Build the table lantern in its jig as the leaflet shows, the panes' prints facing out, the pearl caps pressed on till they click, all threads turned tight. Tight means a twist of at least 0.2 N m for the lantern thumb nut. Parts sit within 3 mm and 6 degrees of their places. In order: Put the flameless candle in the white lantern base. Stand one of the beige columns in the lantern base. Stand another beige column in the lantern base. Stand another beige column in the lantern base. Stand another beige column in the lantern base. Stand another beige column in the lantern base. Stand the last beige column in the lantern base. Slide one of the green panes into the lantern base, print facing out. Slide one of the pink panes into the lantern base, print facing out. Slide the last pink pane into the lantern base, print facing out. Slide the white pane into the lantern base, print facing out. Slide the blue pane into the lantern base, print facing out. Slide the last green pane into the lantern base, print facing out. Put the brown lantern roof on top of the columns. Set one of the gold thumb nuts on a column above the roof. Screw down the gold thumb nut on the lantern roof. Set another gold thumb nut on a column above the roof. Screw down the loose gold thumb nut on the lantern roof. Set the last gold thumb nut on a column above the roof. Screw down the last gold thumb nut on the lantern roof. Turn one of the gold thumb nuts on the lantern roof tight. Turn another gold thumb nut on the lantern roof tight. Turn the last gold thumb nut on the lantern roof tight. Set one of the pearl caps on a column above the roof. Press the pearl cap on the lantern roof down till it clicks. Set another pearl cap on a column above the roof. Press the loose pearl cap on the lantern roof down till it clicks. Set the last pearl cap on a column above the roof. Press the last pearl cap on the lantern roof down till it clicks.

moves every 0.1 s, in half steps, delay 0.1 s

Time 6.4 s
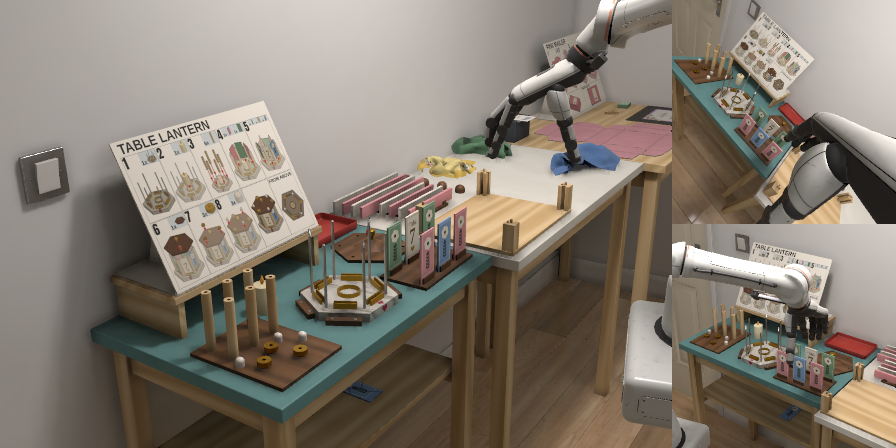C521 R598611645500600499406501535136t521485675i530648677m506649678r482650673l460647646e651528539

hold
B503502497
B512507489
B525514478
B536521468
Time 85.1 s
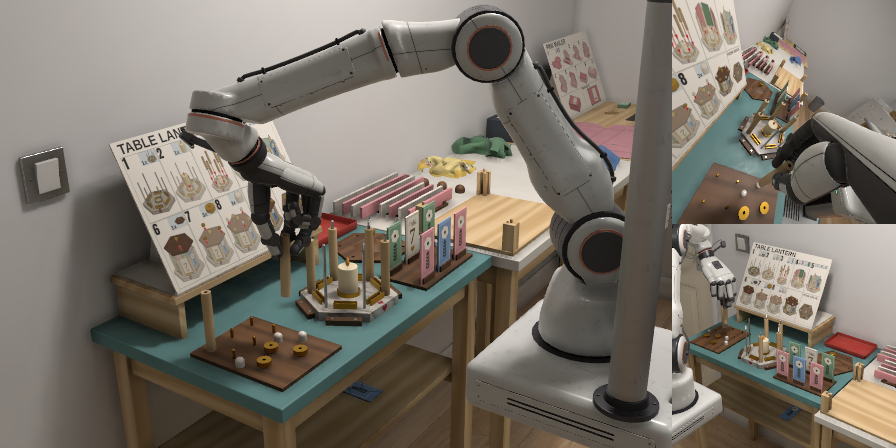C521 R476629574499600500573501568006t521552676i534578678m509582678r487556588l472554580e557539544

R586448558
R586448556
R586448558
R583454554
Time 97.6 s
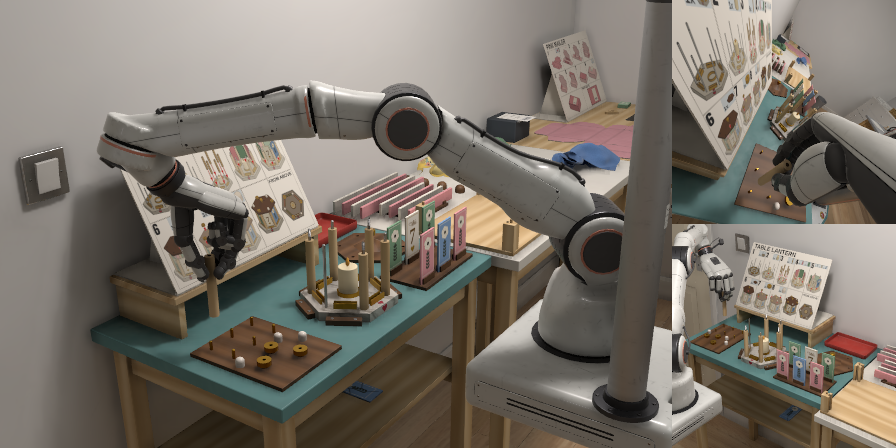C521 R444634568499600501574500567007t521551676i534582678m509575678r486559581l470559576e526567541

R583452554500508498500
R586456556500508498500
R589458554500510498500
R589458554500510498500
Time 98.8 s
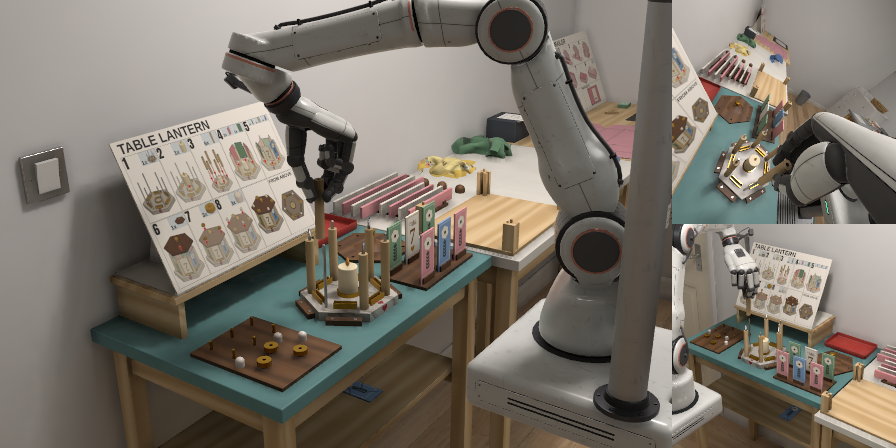C521 R490613598499600500584500555007t521551676i534582678m509576678r486559581l470559576e565535551

hold
hold
hold
hold
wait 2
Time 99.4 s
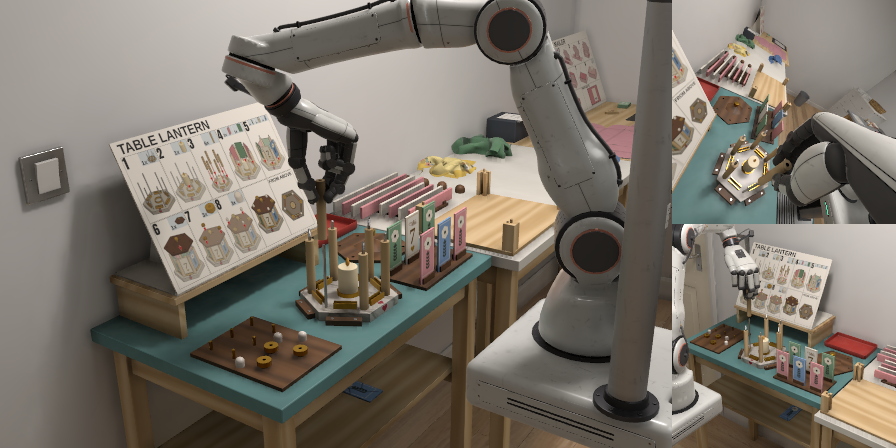C521 R490614598500600501584499555007t521551676i534582678m509576678r486559581l470559576e565535551

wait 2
R502502498
R502506496502500500500
R502508496
R504506498
R504506500
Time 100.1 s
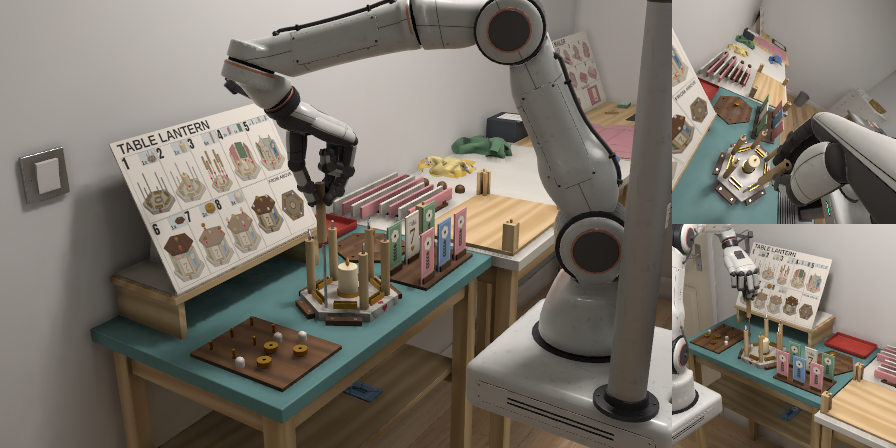C521 R490615598500600502584499555007t521551676i534582678m509576678r486559581l470559576e565535550

R504506500
R504506500
R502508500
R502508500
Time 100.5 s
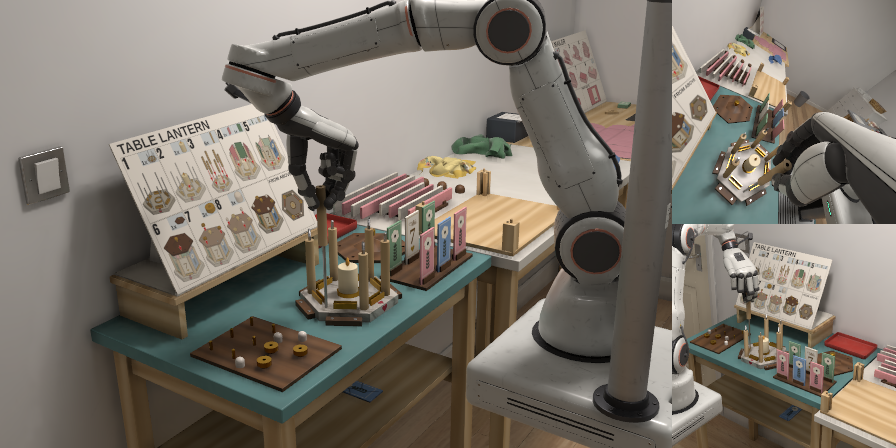C521 R491617597500600502584499555007t521551676i534582678m509576678r486559581l470559576e565535551

R504498500
hold
hold
R502498500
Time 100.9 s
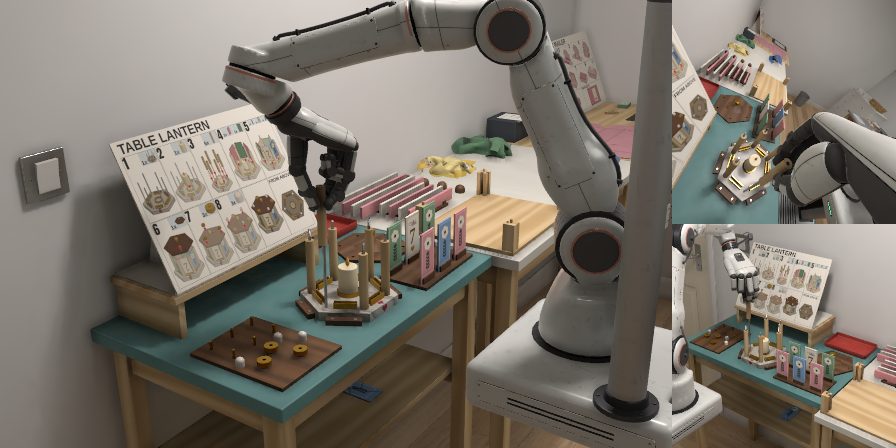C521 R491617598500600502584499555006t521551676i534582678m509575677r486559581l470559576e565535550

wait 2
R502492500
R502486500
R504488500
hold
